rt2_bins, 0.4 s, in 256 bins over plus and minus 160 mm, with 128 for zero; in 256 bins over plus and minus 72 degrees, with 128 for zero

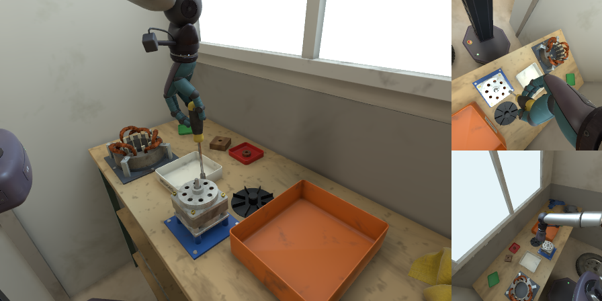R 504 -157 1116, 23 -41 -88, -32 82 -47, 32, tips 15 23 124, 24 67 125, 6 72 125, -9 41 58, -21 40 53. Base. Camera 221 -652 1360, 51 69 -51, 78 -62 -5

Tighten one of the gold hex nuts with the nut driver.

0 130 128 128 128 128 41 211 129 133 126 128 127 128 128 126 127 127 130 126 128 129 127 128 128 128
